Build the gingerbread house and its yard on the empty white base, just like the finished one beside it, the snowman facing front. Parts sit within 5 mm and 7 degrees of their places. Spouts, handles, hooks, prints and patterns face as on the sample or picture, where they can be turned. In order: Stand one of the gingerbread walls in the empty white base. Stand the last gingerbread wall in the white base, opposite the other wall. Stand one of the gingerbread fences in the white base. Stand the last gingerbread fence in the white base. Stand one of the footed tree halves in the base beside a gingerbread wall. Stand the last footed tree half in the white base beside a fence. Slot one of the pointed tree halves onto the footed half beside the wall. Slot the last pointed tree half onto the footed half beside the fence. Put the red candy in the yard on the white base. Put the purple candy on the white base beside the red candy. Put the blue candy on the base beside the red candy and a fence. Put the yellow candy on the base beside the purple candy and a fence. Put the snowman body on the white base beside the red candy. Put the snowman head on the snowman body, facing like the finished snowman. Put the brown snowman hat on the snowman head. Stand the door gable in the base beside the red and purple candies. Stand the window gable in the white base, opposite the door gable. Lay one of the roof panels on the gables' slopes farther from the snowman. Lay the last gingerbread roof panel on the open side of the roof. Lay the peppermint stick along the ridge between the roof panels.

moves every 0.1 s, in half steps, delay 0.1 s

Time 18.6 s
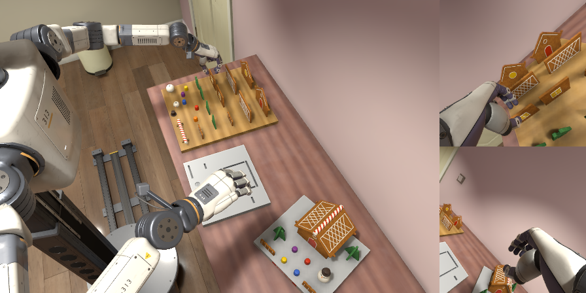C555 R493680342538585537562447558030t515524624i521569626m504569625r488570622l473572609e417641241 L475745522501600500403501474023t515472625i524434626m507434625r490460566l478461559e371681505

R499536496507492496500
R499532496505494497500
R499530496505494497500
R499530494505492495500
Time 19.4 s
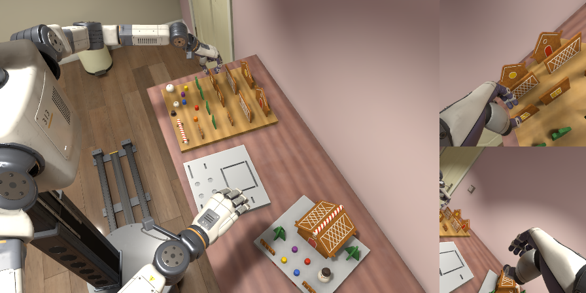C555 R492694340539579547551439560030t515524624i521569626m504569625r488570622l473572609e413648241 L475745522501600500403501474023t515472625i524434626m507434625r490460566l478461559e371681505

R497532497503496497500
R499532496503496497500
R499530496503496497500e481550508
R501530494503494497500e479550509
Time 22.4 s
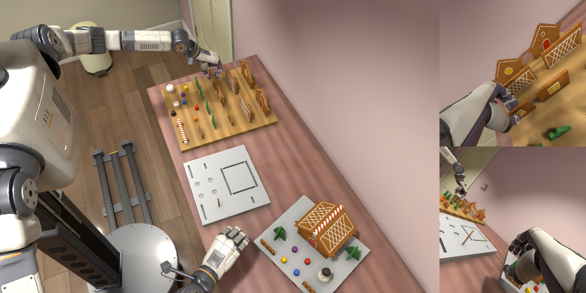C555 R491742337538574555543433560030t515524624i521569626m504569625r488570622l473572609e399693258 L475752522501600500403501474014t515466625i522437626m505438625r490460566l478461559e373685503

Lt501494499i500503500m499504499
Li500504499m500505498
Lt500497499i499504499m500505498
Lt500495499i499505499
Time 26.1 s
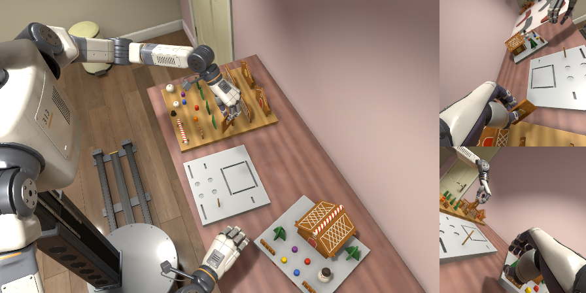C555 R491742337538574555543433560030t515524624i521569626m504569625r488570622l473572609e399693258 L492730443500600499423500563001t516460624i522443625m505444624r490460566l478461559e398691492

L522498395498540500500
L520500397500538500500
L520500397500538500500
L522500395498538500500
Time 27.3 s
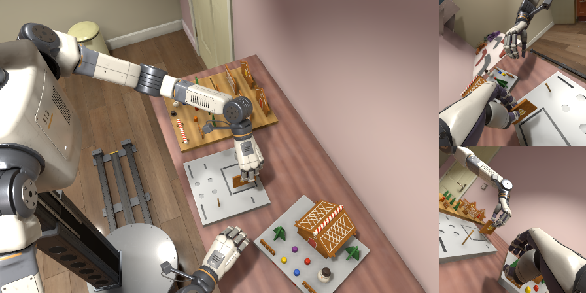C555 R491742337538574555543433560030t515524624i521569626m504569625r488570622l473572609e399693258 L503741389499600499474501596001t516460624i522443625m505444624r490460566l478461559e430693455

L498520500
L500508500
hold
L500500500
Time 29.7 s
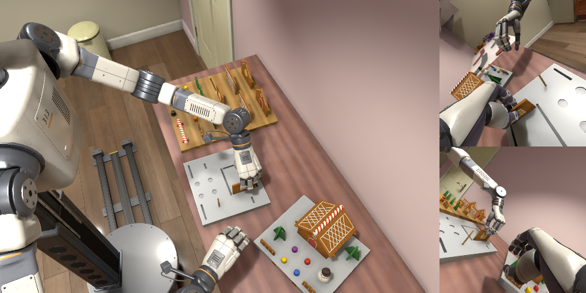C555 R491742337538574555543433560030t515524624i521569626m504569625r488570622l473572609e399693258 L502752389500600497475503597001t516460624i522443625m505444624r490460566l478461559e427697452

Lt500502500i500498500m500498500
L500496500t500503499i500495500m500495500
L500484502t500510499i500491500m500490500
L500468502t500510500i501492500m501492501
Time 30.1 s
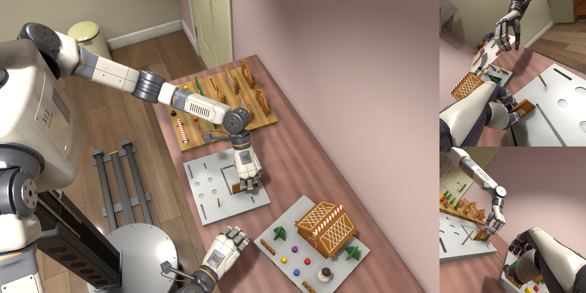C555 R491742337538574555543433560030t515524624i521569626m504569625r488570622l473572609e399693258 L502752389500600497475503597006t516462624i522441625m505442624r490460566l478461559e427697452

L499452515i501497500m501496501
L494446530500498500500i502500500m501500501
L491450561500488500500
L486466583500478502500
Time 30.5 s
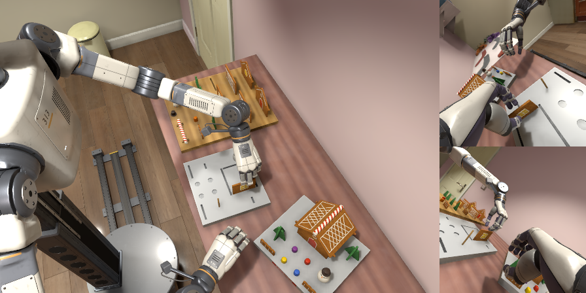C555 R491742337538574555543433560030t515524624i521569626m504569625r488570622l473572609e399693258 L502744392501600497475503597022t515472624i523435625m506434625r490460566l478461559e427695457

L483482592500470502500
L484490585500464500500e450502568
L486496577500462500500
L488498576500462502500
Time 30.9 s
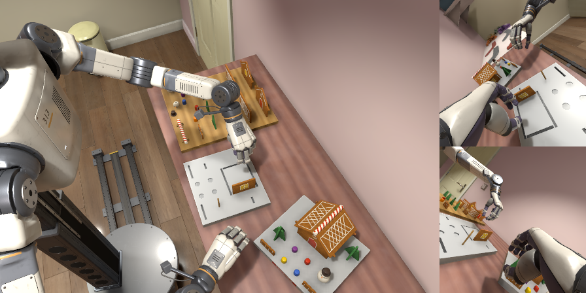C555 R491742337538574555543433560030t515524624i521569626m504569625r488570622l473572609e399693258 L499739409501600497457503590022t516472624i524435625m506435625r490460566l478461559e419696471

L488500576500462502500
L488500576500462500500
L487500579500460500500
L487500579500460500500
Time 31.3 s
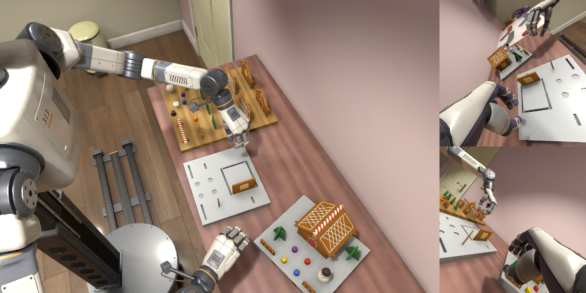C555 R491742337538574555543433560030t515524624i521569626m504569625r488570622l473572609e399693258 L496738424501600498434502575022t516472624i524435625m506435625r490460566l478461559e408696480

L486500577502462502500
L486500577502462502500
L488500576500462500500
L487500579500462500500
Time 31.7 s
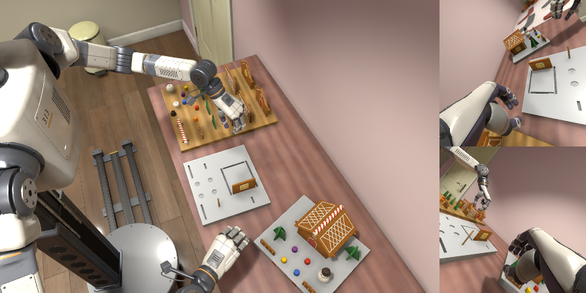C555 R491742337538574555543433560030t515524624i521569626m504569625r488570622l473572609e399693258 L493738440501600499417502555022t516472624i524435625m506435625r490460566l478461559e399695487

L486500577500462500500
L486500577502462502500
L488502576500462502500
L489500578500462502500
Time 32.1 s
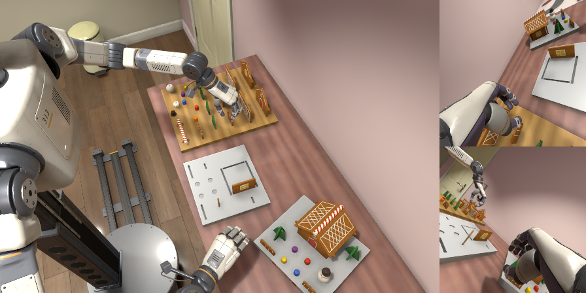C555 R491742337538574555543433560030t515524624i521569626m504569625r488570622l473572609e399693258 L490738456501600499405502531022t516472624i524435625m506435625r490460566l478461559e390694492

L488500576500462500500
L486500577502462500500
L486502577502462502500
L487502579500462502500
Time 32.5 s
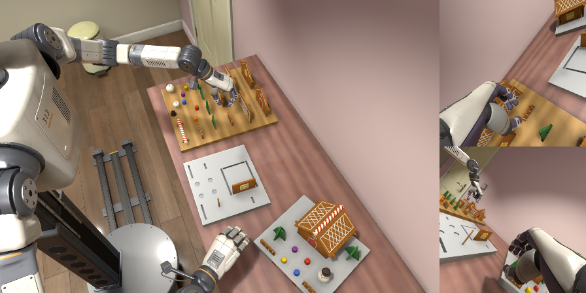C555 R491742337538574555543433560030t515524624i521569626m504569625r488570622l473572609e399693258 L488738471501600499400501504022t516472624i524435625m506435625r490460566l478461559e384693495

L488504585500464502500
L485510589500466502500
L488516583502476500500
L488524566502488500500
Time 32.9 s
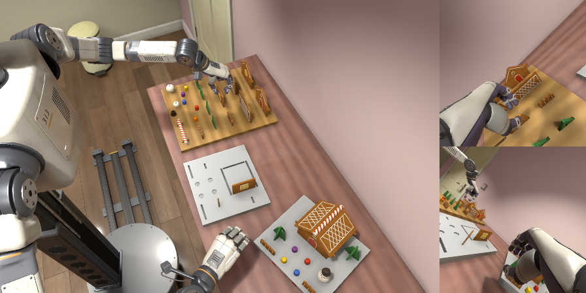C555 R491742337538574555543433560030t515524624i521569626m504569625r488570622l473572609e399693258 L485739488500600499402500479022t516472624i524435625m506435625r490460566l478461559e379691497

L492528539500496500500
L497528515
L500520500
L502510498
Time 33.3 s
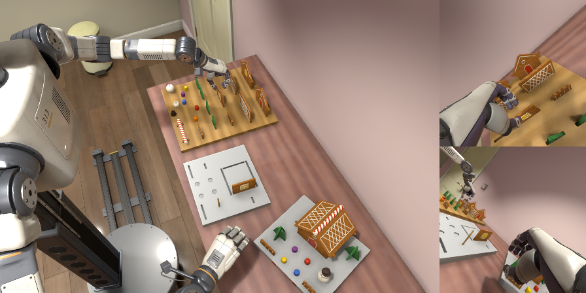C555 R491742337538574555543433560030t515524624i521569626m504569625r488570622l473572609e399693258 L483744497500600499404500474022t516472624i524435625m506435625r490460566l478461559e377691498

hold
hold
hold
L500516500
L500532498
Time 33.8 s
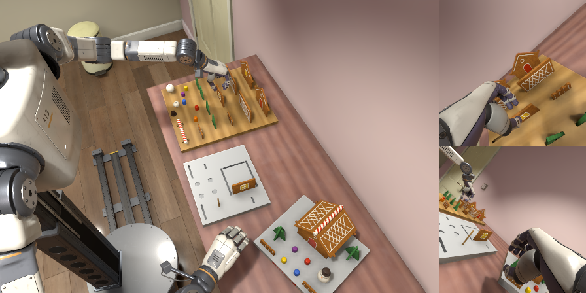C555 R491742337538574555543433560030t515524624i521569626m504569625r488570622l473572609e399693258 L483745497500600499404500474022t516472624i524435625m506435625r490460566l478461559e377692497

L498538498
L500530500
L500518500
hold
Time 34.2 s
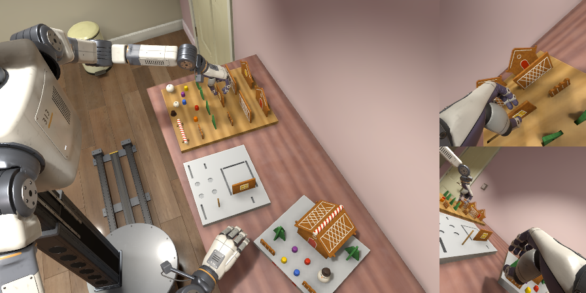C555 R491742337538574555543433560030t515524624i521569626m504569625r488570622l473572609e399693258 L483752497500600499403500474022t516472624i524435625m506435625r490460566l478461559e377694495

L500500500
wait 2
Lt499496501i498503500m499504500
hold
Lt500495500m499504499
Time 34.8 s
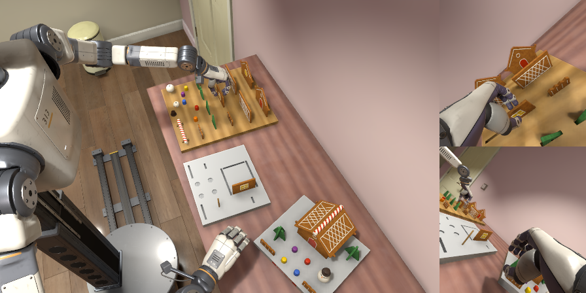C555 R491742337538574555543433560030t515524624i521569626m504569625r488570622l473572609e399693258 L483753497500600499404500474019t515470625i523436625m505437625r490460566l478461559e378694495

Lt501492499i499503500m499505499
Lt501492499m499505499
Lt501492499i500503500m500504499
Li500504500m500505499
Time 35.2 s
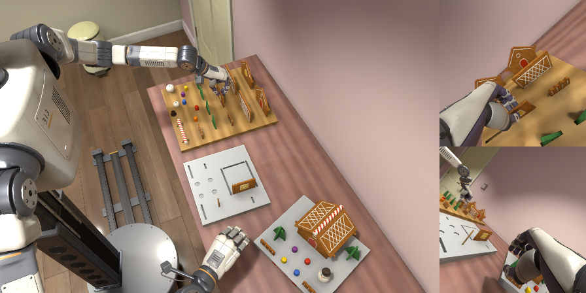C555 R491742337538574555543433560030t515524624i521569626m504569625r488570622l473572609e399693258 L483753497500600499404500474006t516462624i521440625m504443624r490460566l478461559e378694495

Lt500496499i500504499m500505498
Lt500494499i499505499m500506498
Lt500492497i499505498m500506497
Lt500490497i499505499
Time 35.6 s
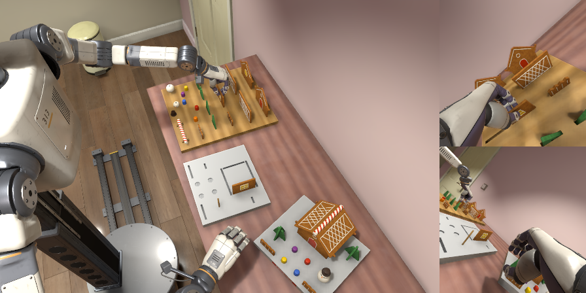C555 R491742337538574555543433560030t515524624i521569626m504569625r488570622l473572609e399693258 L483753497500600499403500474002t516461624i521444625m504445624r490460566l478461559e378694495

Lt499490497i500506498m501506497
Lt499489496
L500492500
L500476500
L500464500
L500458500
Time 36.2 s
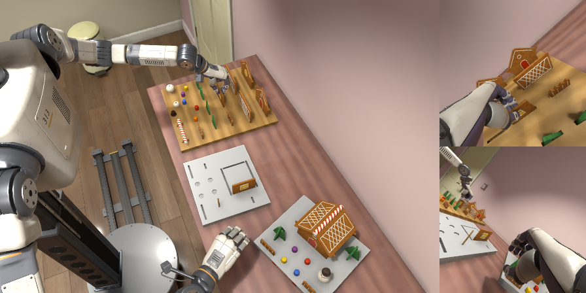C555 R491742337538574555543433560030t515524624i521569626m504569625r488570622l473572609e399693258 L483750497500600500403500474001t515461624i521444625m505445624r490460566l478461559e377694496

L500468500
L500482500
L500496500
hold
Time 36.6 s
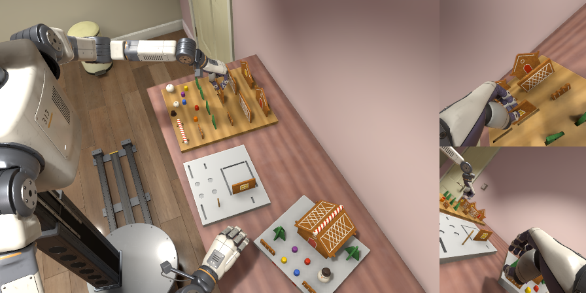C555 R491742337538574555543433560030t515524624i521569626m504569625r488570622l473572609e399693258 L483745497500600499404500474001t515461624i521444625m505445624r490460566l478461559e377691497

hold
L501484485
L503470467500504500500
L506466445502516500500
L509476430500528500500
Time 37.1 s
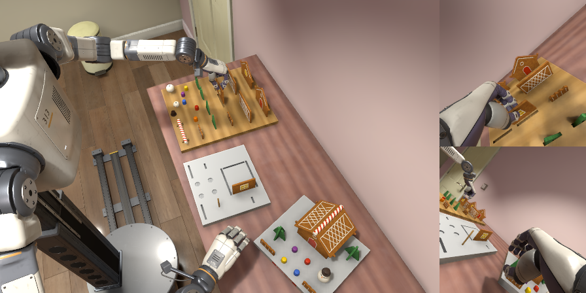C555 R491742337538574555543433560030t515524624i521569626m504569625r488570622l473572609e399693258 L484742494500600499403500475001t515461624i521444625m505445624r490460566l478461559e377691498

L509486428500536500500
L510490432498538500500
L507496439498540500500
L509496439498540500500
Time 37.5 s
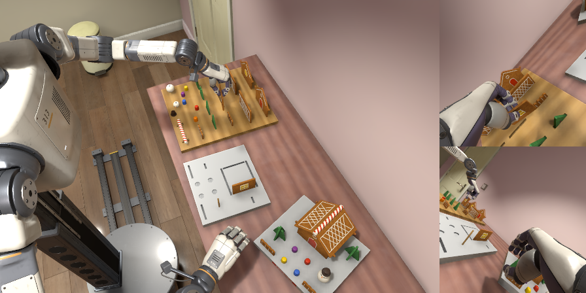C555 R491742337538574555543433560030t515524624i521569626m504569625r488570622l473572609e399693258 L485738481500600500400500496001t515461624i521444625m505445624r490460566l478461559e380691498

L507498439500540500500
L507498437500540500500
L507498439500540500500
L507498439498540500500
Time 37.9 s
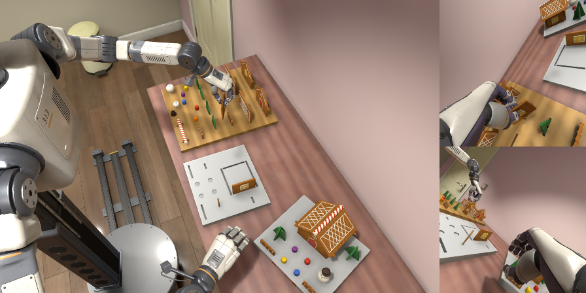C555 R491742337538574555543433560030t515524624i521569626m504569625r488570622l473572609e399693258 L487738468500600500403500524001t515461624i521444625m505445624r490460566l478461559e385690497

L509498439498540500500
L507500437498540500500
L507500439500540500500
L507500439500540500500
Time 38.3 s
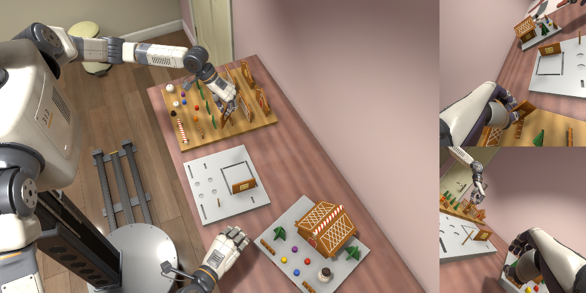C555 R491742337538574555543433560030t515524624i521569626m504569625r488570622l473572609e399693258 L489738456499600499414500550001t515461624i521444625m505445624r490460566l478461559e391691495

L509500439500540500500
L509500437500542500500
L507500439500540500500
L507500439498540500500
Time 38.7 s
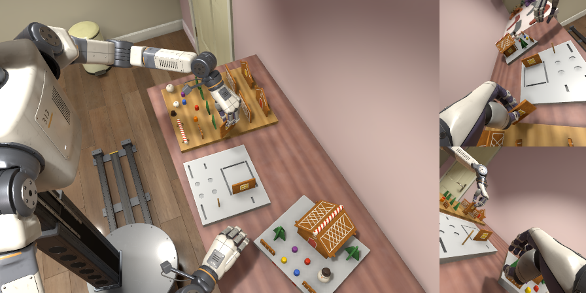C555 R491742337538574555543433560030t515524624i521569626m504569625r488570622l473572609e399693258 L490738444499600500431500572001t515461624i521444625m505445624r490460566l478461559e399692490

L507500439498540502500
L509500437500540502500
L508504435500540500500
L508506433500538500500
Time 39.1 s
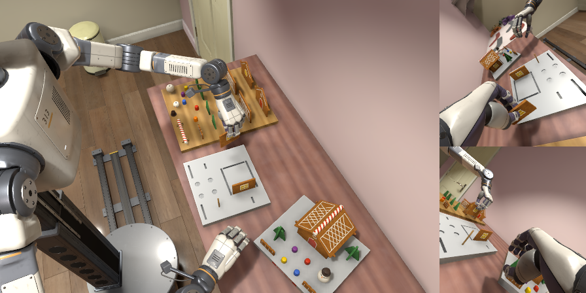C555 R491742337538574555543433560030t515524624i521569626m504569625r488570622l473572609e399693258 L492738431498600500454500589001t515461624i521444625m505445624r490460566l478461559e409693484

L509514428500530500500
L507520431500520500500
L505528456
L502530483
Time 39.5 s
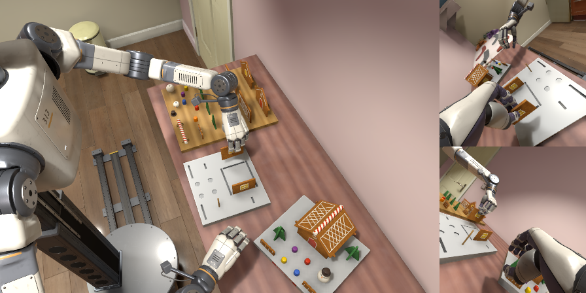C555 R491742337538574555543433560030t515524624i521569626m504569625r488570622l473572609e399693258 L494741417498600500474500597001t515461624i521444625m505445624r490460566l478461559e417694475

L500522500
hold
hold
L500500500
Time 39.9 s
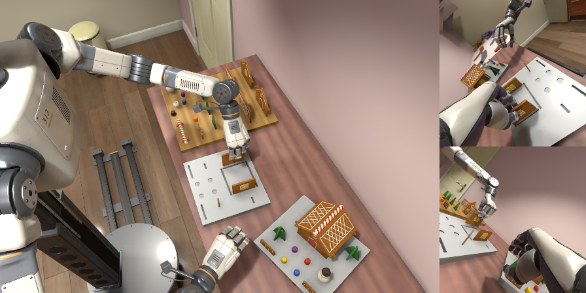C555 R491742337538574555543433560030t515524624i521569626m504569625r488570622l473572609e399693258 L494745415499600500475500597001t515461624i521444625m505445624r490460566l478461559e418695472

hold
hold
hold
L498512500500502500500
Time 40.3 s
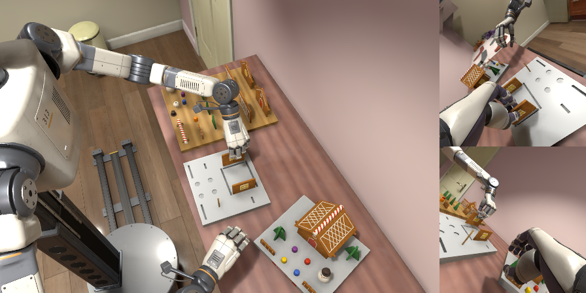C555 R491742337538574555543433560030t515524624i521569626m504569625r488570622l473572609e399693258 L494745415499600500475500597001t515461624i521444625m505445624r490460566l478461559e418695472

L498522500
L498524500500502500500
L500514500
L500512500
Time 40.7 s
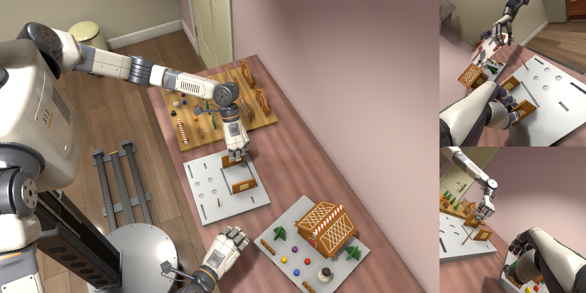C555 R491742337538574555543433560030t515524624i521569626m504569625r488570622l473572609e399693258 L494749415498600500476500597001t515461624i521444625m505445624r490460566l478461559e417696472

L500510498
L500512498
L502512500
L500512500
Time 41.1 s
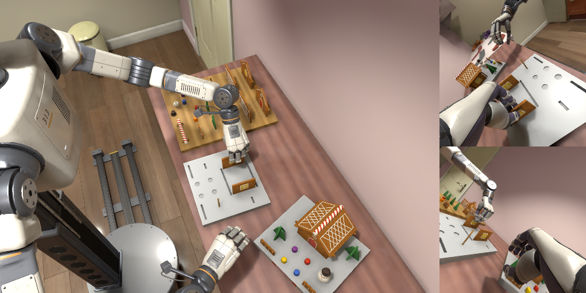C555 R491742337538574555543433560030t515524624i521569626m504569625r488570622l473572609e399693258 L494751415499600500476500597001t515461624i521444625m505445624r490460566l478461559e417696471

L500508500
hold
hold
Lt499498499i499504498m500504498
L500500500t500499500i500501500m500501500
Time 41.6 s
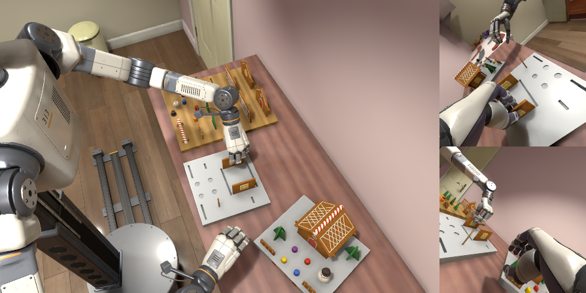C555 R491742337538574555543433560030t515524624i521569626m504569625r488570622l473572609e399693258 L494752415499600500476500597001t515461624i521444625m505445624r490460566l478461559e417697470

Lt500501500i500499500m500499500
L500496500t500502499i500496500m500496500
L500484500t500504500i500494500m500494500
L501470504t500510500i501491501m500490501
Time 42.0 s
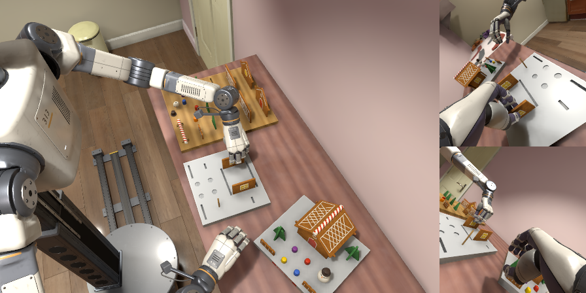C555 R491742337538574555543433560030t515524624i521569626m504569625r488570622l473572609e399693258 L494752415499600500476500597005t515463625i521443625m504444624r490460566l478461559e417697470

L500460520500496500500t500508500i502494500m501494501
L500460537500488500500i502497500m501496501
L500472547500478500500m501499500
L498486546498468500500
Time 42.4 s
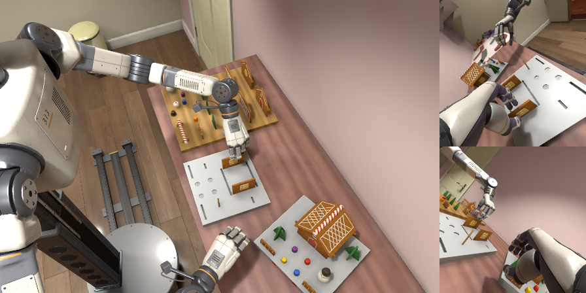C555 R491742337538574555543433560030t515524624i521569626m504569625r488570622l473572609e399693258 L494745419499600500473500596021t515471624i523435625m505435625r490460566l478461559e416695474

L499494543498462500500m501500500
L499496541500460500500
L500498539502460498500
L500498537500462498500
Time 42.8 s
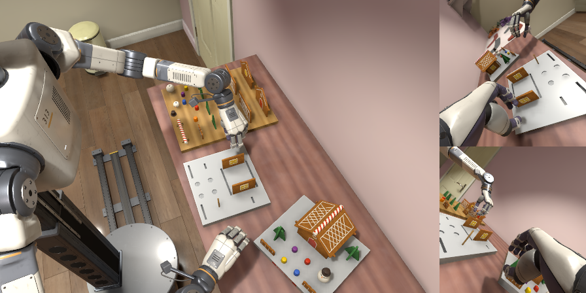C555 R491742337538574555543433560030t515524624i521569626m504569625r488570622l473572609e399693258 L493743428499600499450500587022t515472624i523435625m506435625r490460566l478461559e409695481

L500500539500462500500
L500498539500462500500e472498523
L498500537502462500500
L498500539502460500500
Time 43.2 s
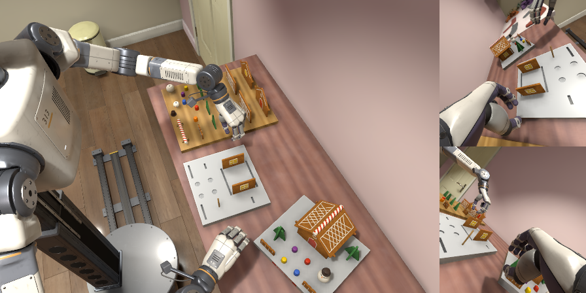C555 R491742337538574555543433560030t515524624i521569626m504569625r488570622l473572609e399693258 L493743435499600499429500570022t515472624i523435625m506435625r490460566l478461559e403696485

L498500537500460500500
L500500539500460500500
L500500539500462500500
L500500539500462500500
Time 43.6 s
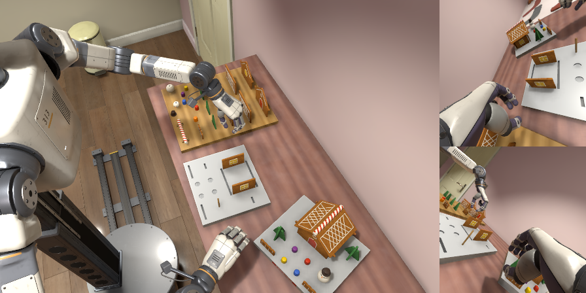C555 R491742337538574555543433560030t515524624i521569626m504569625r488570622l473572609e399693258 L493742443500600499412500548022t515472624i523435625m506435625r490460566l478461559e397696487

L500502539500460500500
L500502539502460500500
L500502537502462500500
L498504537502462500500
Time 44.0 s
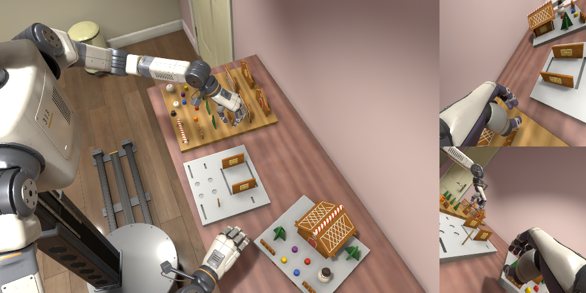C555 R491742337538574555543433560030t515524624i521569626m504569625r488570622l473572609e399693258 L493743451500600499403500523022t515472624i523435625m506435625r490460566l478461559e393698487

L498504537500460500500
L498506537500460500500
L500506539500462500500
L499512541502464500500
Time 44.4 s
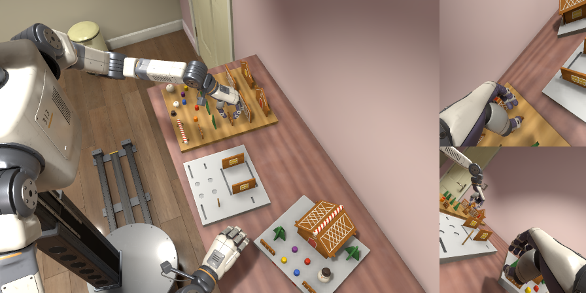C555 R491742337538574555543433560030t515524624i521569626m504569625r488570622l473572609e399693258 L493743458500600499400500495022t515472624i523435625m506435625r490460566l478461559e390701485

L500522545502472500500
L499534543500480502500
L501536531500490502500
L500534510500496500500
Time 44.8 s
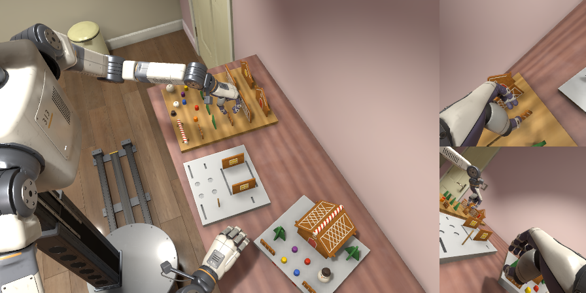C555 R491742337538574555543433560030t515524624i521569626m504569625r488570622l473572609e399693258 L493747467500600500403500475022t515472624i523435625m506435625r490460566l478461559e389703483

L500520500
L500510498
hold
hold
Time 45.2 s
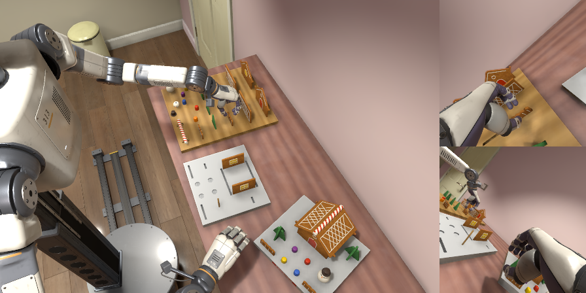C555 R491742337538574555543433560030t515524624i521569626m504569625r488570622l473572609e399693258 L493752469500600500404500473022t515472624i523435625m506435625r490460566l478461559e388704482

hold
L500518500
L498536500
L498542498
L500534500
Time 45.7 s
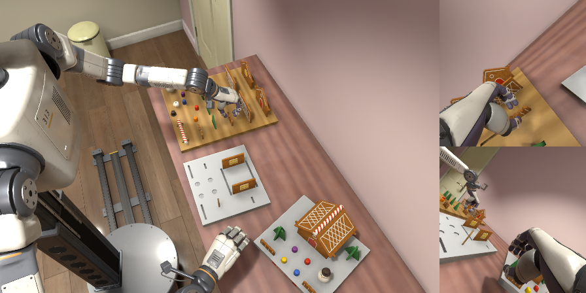C555 R491742337538574555543433560030t515524624i521569626m504569625r488570622l473572609e399693258 L493756468500600500404500474022t515472624i523435625m506435625r490460566l478461559e388704481

L500520500
hold
hold
hold
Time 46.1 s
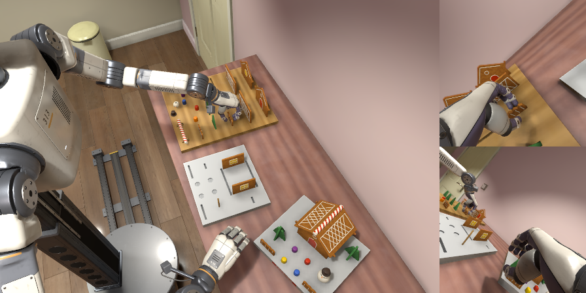C555 R491742337538574555543433560030t515524624i521569626m504569625r488570622l473572609e399693258 L493760468500600500404500474022t515472624i523435625m506435625r490460566l478461559e388705480

Lt499496501i498503500m499503500
hold
Lt500495500i499503500m499504500
Lt501493499i500503500m499504499
Lt501492499i500503500m499504499
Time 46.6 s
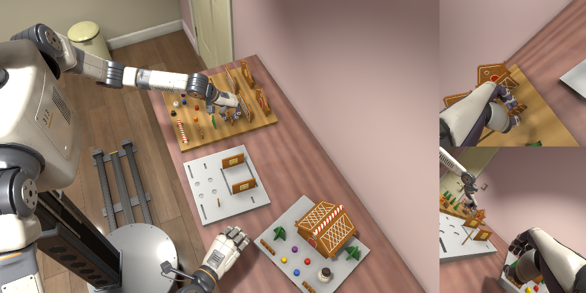C555 R491742337538574555543433560030t515524624i521569626m504569625r488570622l473572609e399693258 L493760468500600500404500474016t515468625i522438625m505438625r490460566l478461559e388706480

Lt501493499i500503500m499504499
Lt501495500i500503500m499504499
Li499504500m500504499
Lt500496499i499504499m500504499
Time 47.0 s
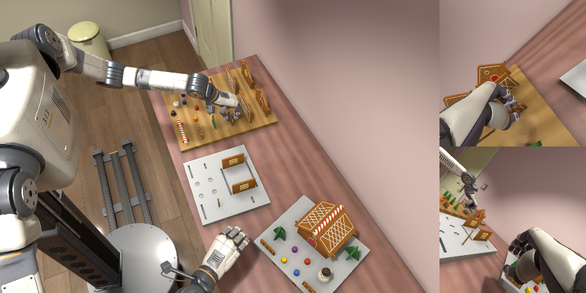C555 R491742337538574555543433560030t515524624i521569626m504569625r488570622l473572609e399693258 L493760468500600500404500474004t516461624i522441625m504442624r490460566l478461559e388706480

Lt500494498i499505498m500504499
Lt500493498i500506498m500504499
Lt500492498i500506498m500505499
Lt499491497m500505498
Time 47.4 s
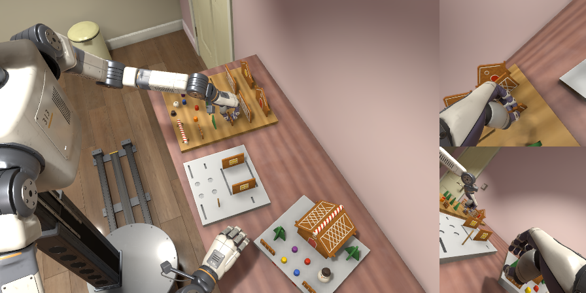C555 R491742337538574555543433560030t515524624i521569626m504569625r488570622l473572609e399693258 L493760468500600500404500474002t516461624i521443625m504444624r490460566l478461559e388705480

L500492500t499490497i500506498m501506497
L500478500
L500466502
L500460500
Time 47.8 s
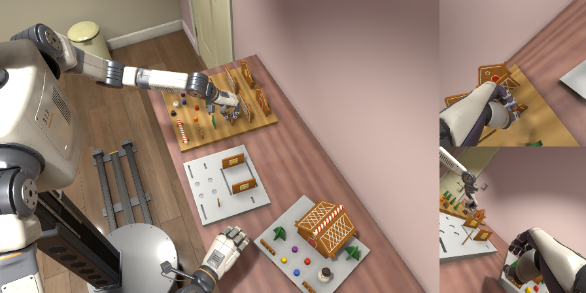C555 R491742337538574555543433560030t515524624i521569626m504569625r488570622l473572609e399693258 L492758468500600500404500474001t515461625i522444625m504445624r490460566l478461559e388705480

L500468500
hold
L500496500
hold
